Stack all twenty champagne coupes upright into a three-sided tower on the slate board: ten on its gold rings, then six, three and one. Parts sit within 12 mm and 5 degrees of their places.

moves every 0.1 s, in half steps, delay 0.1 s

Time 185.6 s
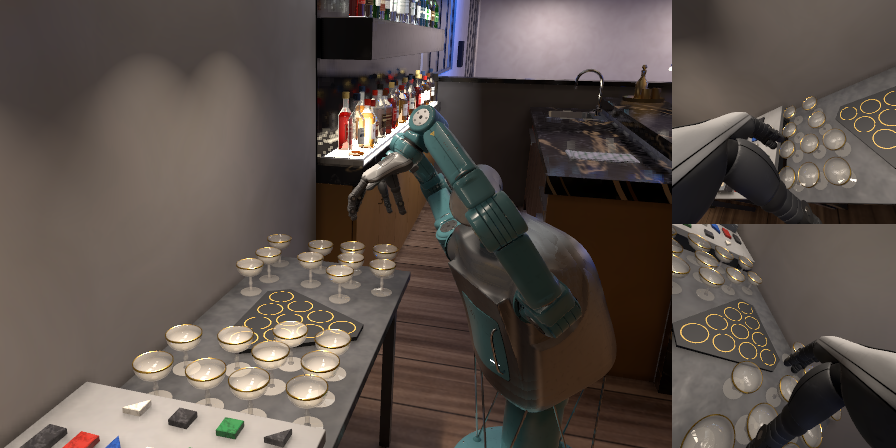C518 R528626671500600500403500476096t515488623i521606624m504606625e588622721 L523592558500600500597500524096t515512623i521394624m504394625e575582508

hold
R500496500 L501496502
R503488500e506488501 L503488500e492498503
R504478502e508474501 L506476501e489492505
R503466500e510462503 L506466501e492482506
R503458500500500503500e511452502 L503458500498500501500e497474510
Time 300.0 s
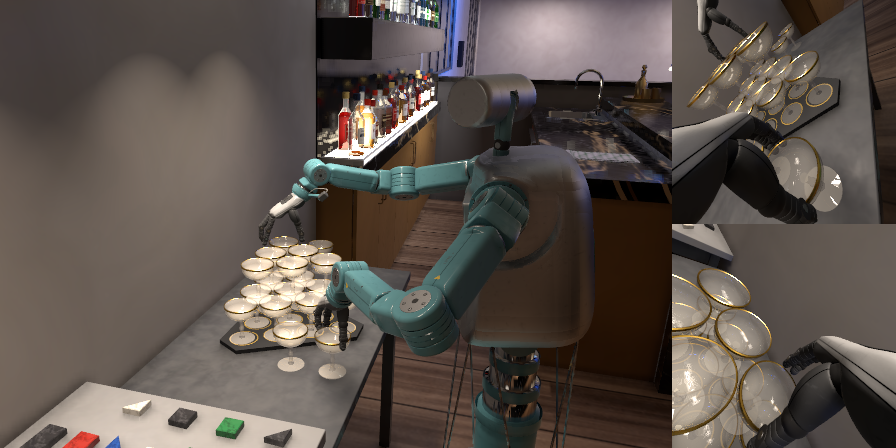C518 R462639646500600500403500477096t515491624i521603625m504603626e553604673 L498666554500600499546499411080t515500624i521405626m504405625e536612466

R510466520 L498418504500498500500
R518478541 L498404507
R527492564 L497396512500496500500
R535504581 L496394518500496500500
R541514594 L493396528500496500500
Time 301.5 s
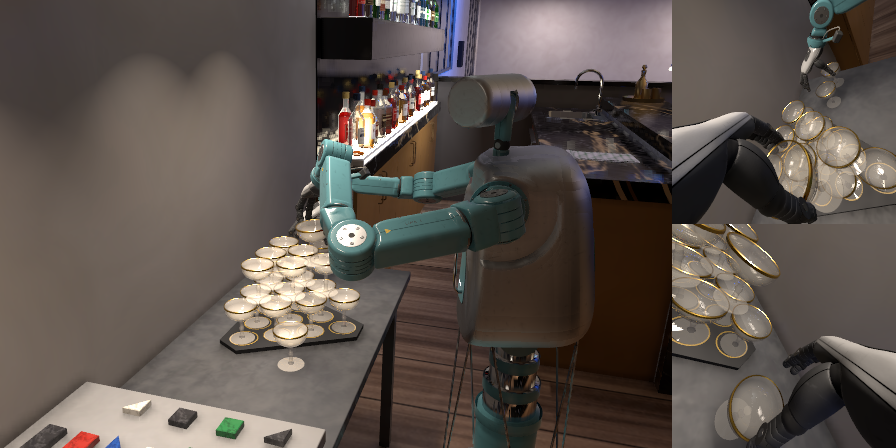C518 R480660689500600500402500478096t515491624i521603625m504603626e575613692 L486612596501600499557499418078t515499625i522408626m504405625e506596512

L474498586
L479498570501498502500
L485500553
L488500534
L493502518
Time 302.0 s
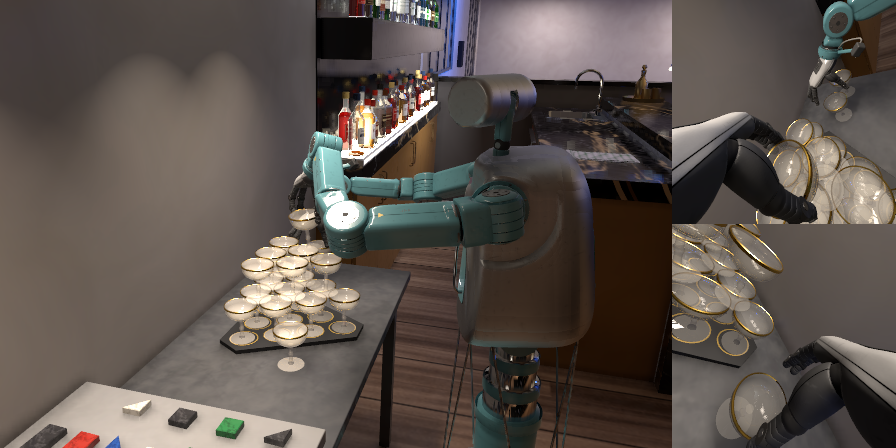C518 R480661689500600500402500478096t515491624i521603625m504603626e575614692 L481611613500600499558499418078t516499625i521407626m504405625e505593529

hold
hold
hold
L504500502498500507500
L509500506495500514500t499488501
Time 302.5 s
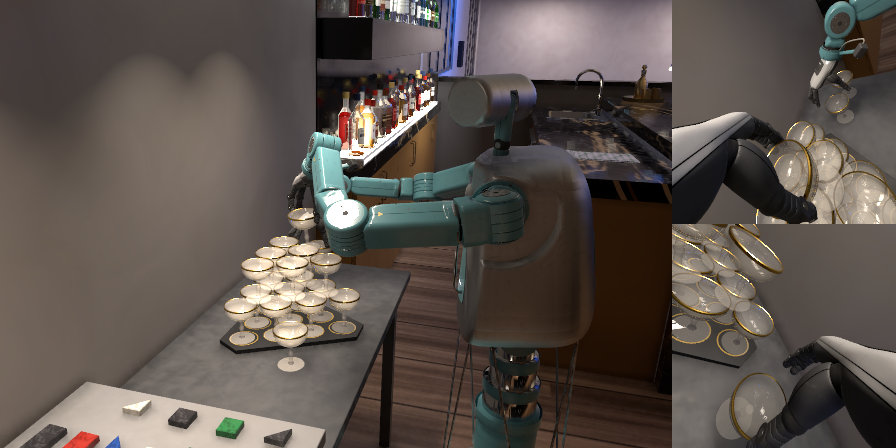C518 R480661688500600500402500478096t515491624i521603625m504603626e575614692 L481611614498600498558500419078t516499625i521407626m504405625e505593529

L510498507493500515500
L509498506493500515500
L505500504494500509500
hold
hold
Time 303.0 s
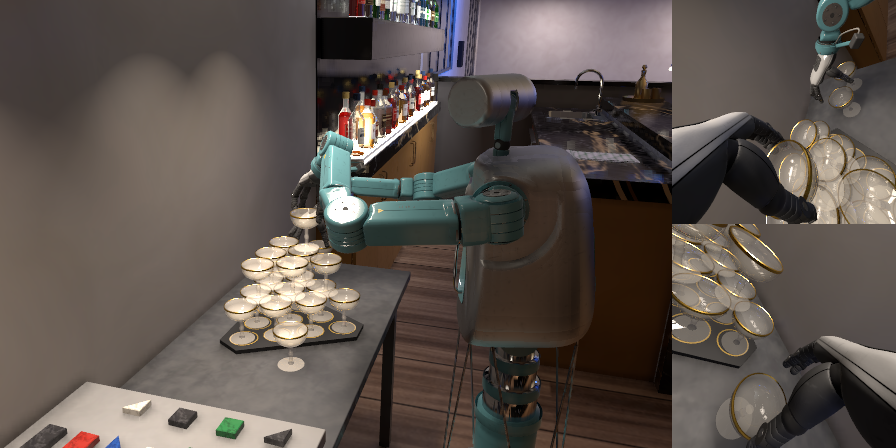C518 R480661688500600500402500478096t515491624i521603625m504603626e575614692 L482611615489599494558501419078t515499625i521407626m504405625e505591531

R501514502 L500512500
R501530502 L500522500
R500538500500498500500 L500526500
R500538500t500504500i500496500m500498499 L500522500
R500532500t500506500i500494500m500492499 L502516499
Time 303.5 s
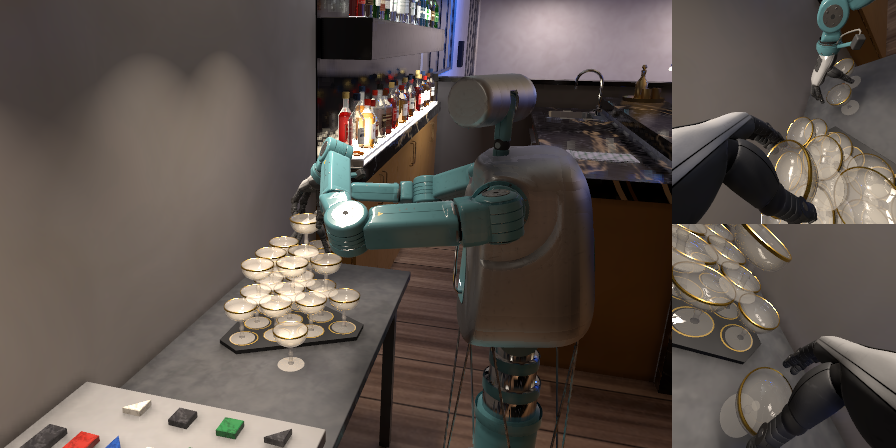C518 R480668689500600500403500477095t515492624i521601625m504602625e575616691 L482616615489599494558501419078t515499625i521407626m504405625e506594530

R501524502t500505500i500495500m500490500 L500510500t500491500i499504500m501505500
R500514500t500505500i500495500m500494500 L500506500t500497500i500501500m500502500
R500508500i500498500m500499500 L500504500t500501500i500499500m500499500
Rt500508501i500496501m500499500 Lt500501500i500499500
Rt500513501i500493501m500497500 Lt500501500i500498500m500498500
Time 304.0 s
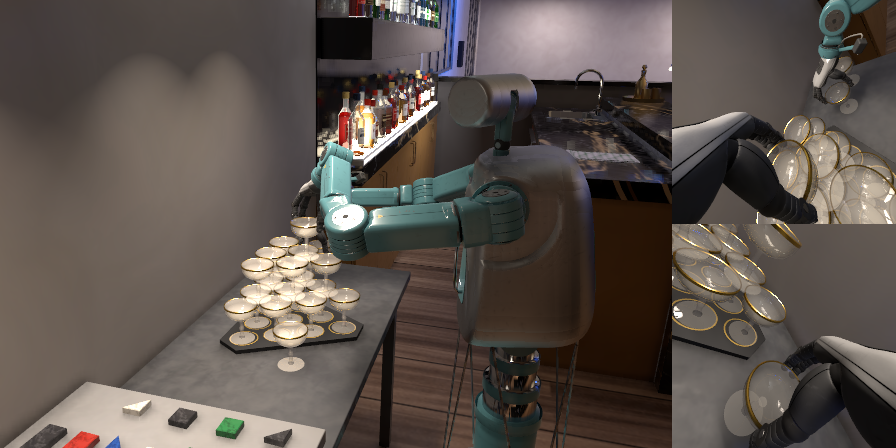C518 R480671689500600500403500477081t515499624i521595626m504594625e574618690 L482618615489599494558501418082t515501625i522406625m504403625e506595530

Rt500514501i500491501m500496500 Lt500502500i500497500m500497500
Rt500514501i499490501m500494500 Lt500506500i500493500m500494500
Rt501514501i499490501m500494500 Lt500506500i500495501
R500502500 Li500496500
R500500500 L500498500t500502500
R500490500 L500490500502500499500
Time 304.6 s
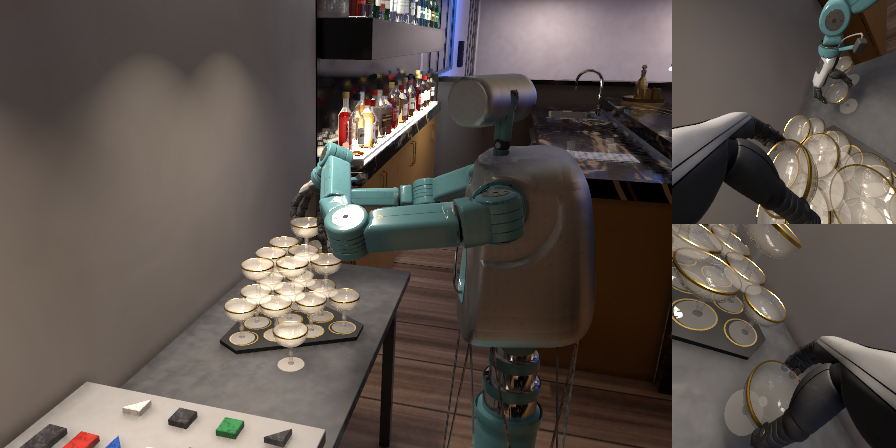C518 R480671689500600500403500477080t515499624i521595626m504594625e574618690 L482618615489599494558501419095t515508624i522398625m504398625e506595530

R500474500 L500476500502500496500i499499500
R497450500 L499460498502500496500
R499430498 L499450496502500496500
R499410496e500460520 L495452484504500495500
R497396492 L492462469504500495500
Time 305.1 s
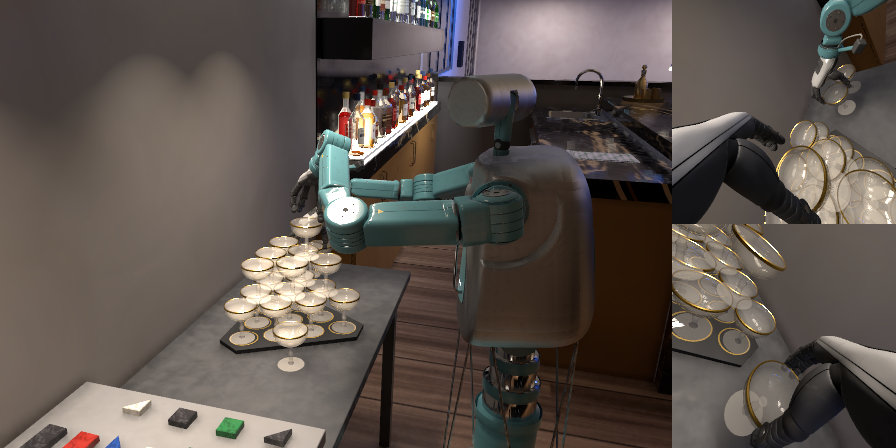C518 R480657688500600500403500477080t515499624i521594626m504593625e575612693 L482608614493600496558501419096t515509624i521398626m504398625e505591530

R495388486 L488478447502498493500
R495388479 L485492429502498493500e497502435
R492390472 L482508414504496495500
R489394461 L480522405502496496500
R484400447 L481536403501496494500
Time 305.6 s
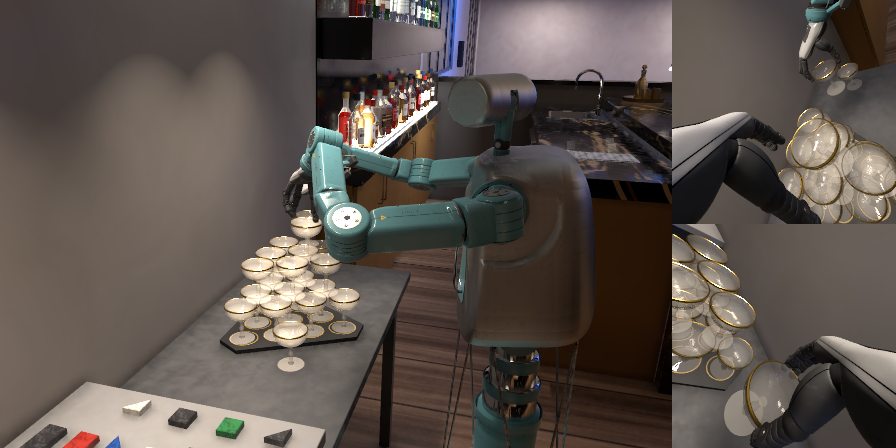C518 R479628682500600500403500477080t515499624i521594626m504593625e570600694 L478607595497600499560501420096t515509624i521398626m504397625e505593512

R480410433 L482544404501494494500
R477430418 L482556411502494496500
R473450406 L483568423502494499500
R470468398e454476454 L487580438500494500500
R469482394e453480450 L489590448500494500500
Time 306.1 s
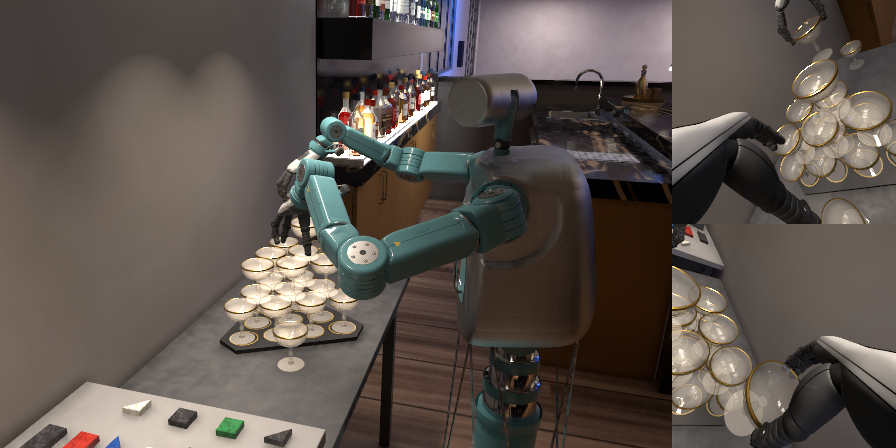C518 R472611659500600500403500477080t515499624i521594626m504593625e558592684 L473623573500600500564500423096t515509624i521398626m504397625e513603491

R469490394e455484446 L492596459500494500500
R472494397 L495600469
R476498413 L497600480499496498500
R482502431 L497594485e522528486
R485508456 L498580491500496500500e518522491
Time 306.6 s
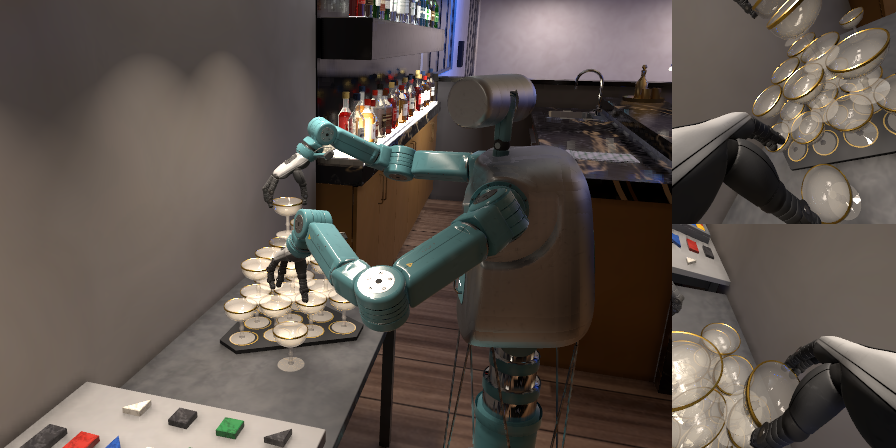C518 R465610635500600500403500477080t515499624i521594626m504593625e548589671 L472649565501600500567500426096t515509624i521398626m504397625e521612483

R492512476 L499566496e514520495
R498510491 L502548499
L500530500
R500498500 L500512500
hold
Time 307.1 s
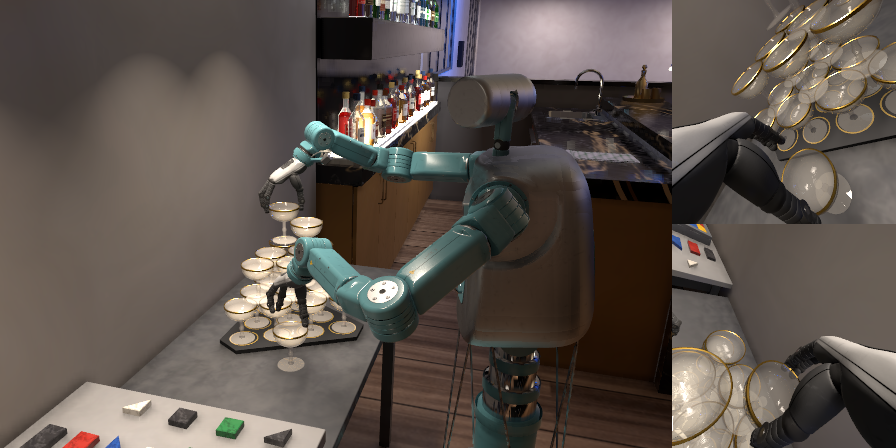C518 R464611632500600500403500477080t515499624i521594626m504593625e547589669 L472661564500600500568500427096t515509624i521398626m504397625e523616483

hold
R500510500500502500500 L501516502
R502520499 L501530502
R503524500 L501538502
R503518500 L498536501t500496500i501500500m500503500
